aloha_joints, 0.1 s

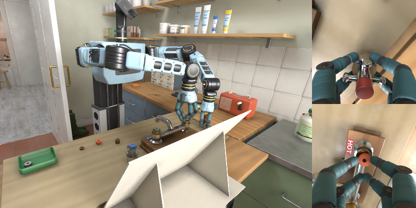R joints 95 11 -101 67 -82 82 -128, 546 -28 120, 0 0 -100, 100 5 0, 20, tips 18 -17 131, 19 19 131, -19 5 131, -19 -7 131. L joints 99 18 -128 65 -65 63 149, 573 148 36, 0 0 -100, -36 93 0, 21, tips 18 19 130, 19 -18 130, -19 -17 130, -19 18 130. Torso joints 771. Base. Camera 914 -685 446, -60 72 -34, 76 65 5
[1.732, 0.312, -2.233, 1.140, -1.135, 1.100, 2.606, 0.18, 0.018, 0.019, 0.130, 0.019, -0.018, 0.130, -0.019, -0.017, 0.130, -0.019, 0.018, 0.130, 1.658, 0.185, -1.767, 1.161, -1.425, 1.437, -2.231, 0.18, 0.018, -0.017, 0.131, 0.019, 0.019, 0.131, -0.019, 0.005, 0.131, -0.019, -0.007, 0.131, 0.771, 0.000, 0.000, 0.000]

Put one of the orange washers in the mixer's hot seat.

[1.734, 0.313, -2.233, 1.142, -1.135, 1.101, 2.607, 0.05, 0.017, 0.004, 0.125, 0.022, 0.008, 0.118, -0.016, 0.009, 0.117, -0.016, -0.008, 0.117, 1.657, 0.190, -1.768, 1.168, -1.426, 1.435, -2.229, 0.05, 0.018, -0.013, 0.130, 0.019, 0.012, 0.129, -0.019, -0.003, 0.128, -0.019, 0.001, 0.128, 0.771, 0.000, 0.000, 0.000]
